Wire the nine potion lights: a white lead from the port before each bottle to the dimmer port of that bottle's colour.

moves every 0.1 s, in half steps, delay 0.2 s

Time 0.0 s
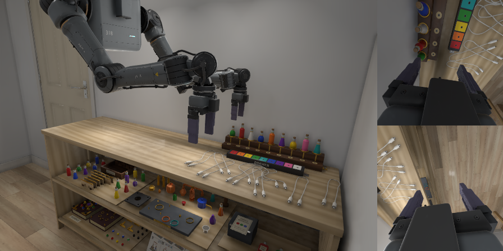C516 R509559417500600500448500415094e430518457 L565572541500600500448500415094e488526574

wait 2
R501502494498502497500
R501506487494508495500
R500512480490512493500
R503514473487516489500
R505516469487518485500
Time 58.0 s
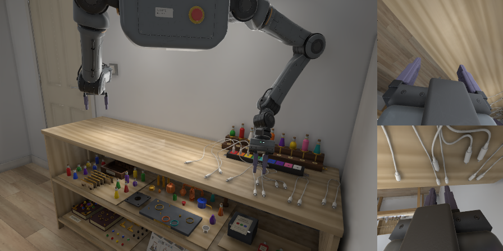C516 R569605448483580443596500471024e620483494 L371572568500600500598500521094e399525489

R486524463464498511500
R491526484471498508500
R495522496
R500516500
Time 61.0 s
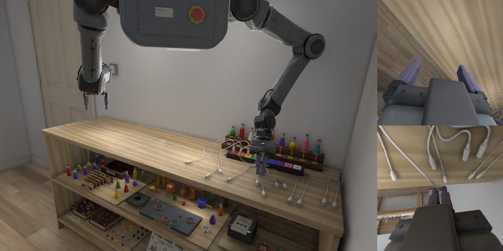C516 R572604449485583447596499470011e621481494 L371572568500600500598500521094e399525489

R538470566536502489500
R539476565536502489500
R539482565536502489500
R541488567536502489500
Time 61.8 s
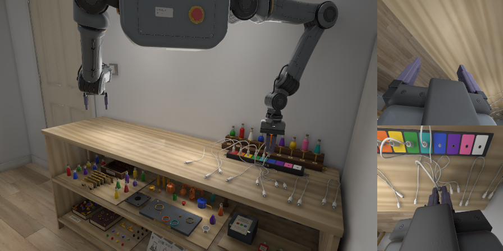C516 R589592479501600498594498467011e625456493 L371572568500600500598500521094e399525489

R534526554538502488500
R528536546538502488500
R520542535536502489500
R511546519535502487500
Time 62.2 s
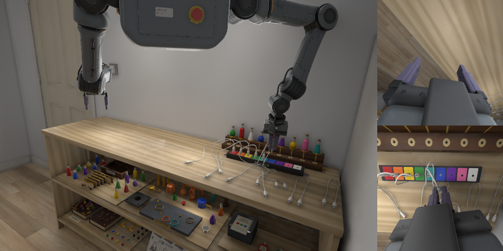C516 R597595492511596525594499465011e625461492 L371572568500600500598500521094e399525489

R502546503535502487500e469618471
R497534495527502490500
R494516499515500497500
R500504500504500499500
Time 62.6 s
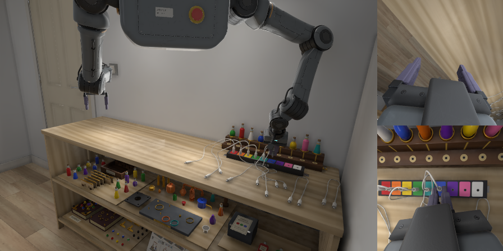C516 R601604497520585549593499464011e621482487 L371572568500600500598500521094e399525489

R500500500
hold
hold
hold
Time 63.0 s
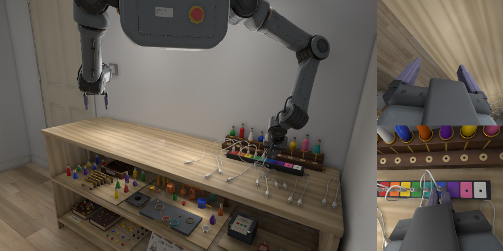C516 R601606497521581554593500463011e619488485 L371572568500600500598500521094e399525489

hold
hold
R499502498
hold
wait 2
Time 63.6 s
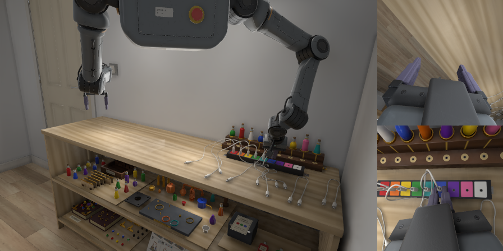C516 R600606496521581554593500463011e619488485 L371572568500600500598500521094e399525489

R501508502
R500516503
R498518501
R499516498
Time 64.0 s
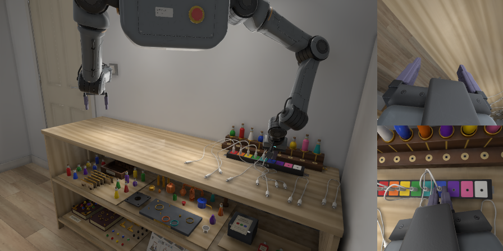C516 R600607496521581554593500463011e619489485 L371572568500600500598500521094e399525489

R499516498
R498518497
R496520498
R495520496
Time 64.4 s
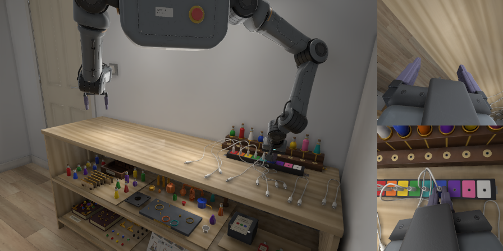C516 R600609496521581555593500463011e618491484 L371572568500600500598500521094e399525489

hold
R496514498
R499508498
R500500500
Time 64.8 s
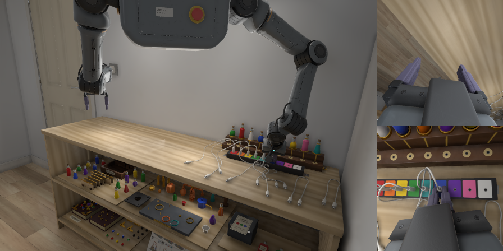C516 R600610496522580556593500463011e617493483 L371572568500600500598500521094e399525489

R500498500
hold
hold
R500498500500500500513
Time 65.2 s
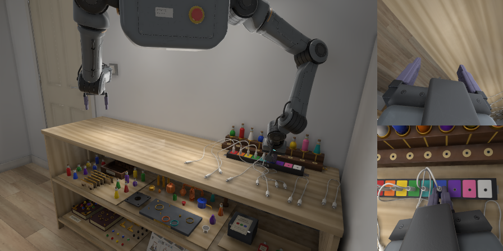C516 R600610496521581554593500463011e618492484 L371572568500600500598500521094e399525489

hold
hold
hold
hold
hold
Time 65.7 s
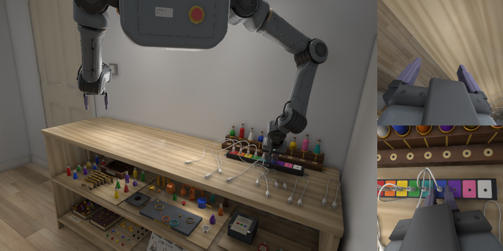C516 R600610497521581554593500463024e618491484 L371572568500600500598500521094e399525489

R498494497492500503500
R496482491477498506500
R497472490468498511500
R497468485465498513500
R495464479463498514500
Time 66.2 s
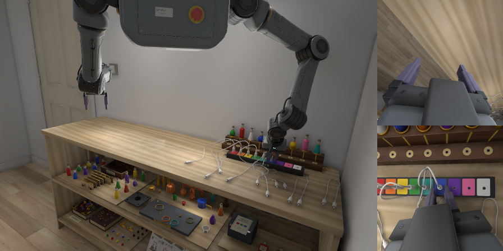C516 R600608495519586548593499464024e620486486 L371572568500600500598500521094e399525489

R495458476463498514500
R496462471462498512500
R495474462462500512500
R491486457462500512500
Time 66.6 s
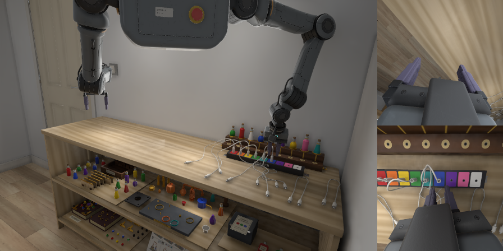C516 R599600491510597524594499465024e625465491 L371572568500600500598500521094e399525489

R491498457465498513500
R492508459465498513500
R493516453462498512500
R491520453462498512500
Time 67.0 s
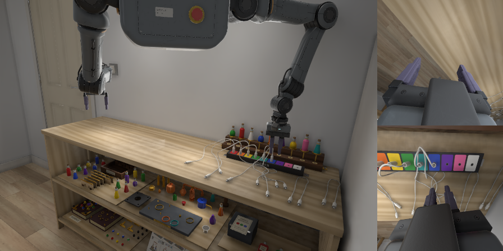C516 R597597484502600500594498466024e625457493 L371572568500600500598500521094e399525489

R488520449464500511500
R488518449464500511500
R489518451464498511500
R489518451465498513500
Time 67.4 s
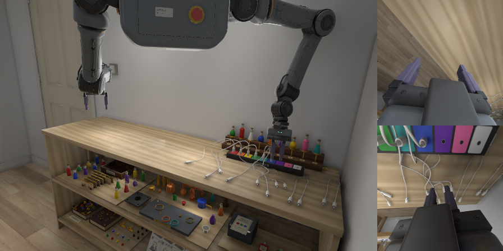C516 R595600473492596473595499468024e625463494 L371572568500600500598500521094e399525489

R489516447465498513500
R490516448464498511500
R489516454464498511500
R492518464465498513500
